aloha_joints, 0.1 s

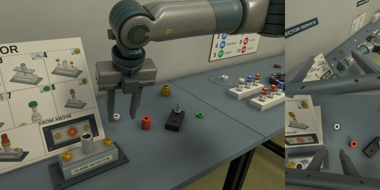R joints 89 26 -93 103 -110 87 95, 657 -93 92, 30 -8 -95, -28 -96 -1, 49. L joints 107 30 -45 112 -94 91 46, 554 41 590, 60 -58 -55, -67 -74 6, 128. Torso joints 707. Camera 238 143 402, 72 -52 -46, -57 -82 3
[1.866, 0.528, -0.786, 1.954, -1.636, 1.589, 0.799, 1.00, 1.548, 0.447, -1.627, 1.798, -1.926, 1.521, 1.655, 0.38, 0.707]

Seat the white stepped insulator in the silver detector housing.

[1.864, 0.529, -0.787, 1.956, -1.638, 1.588, 0.799, 1.00, 1.509, 0.538, -1.696, 1.783, -2.194, 1.275, 1.358, 0.38, 0.708]
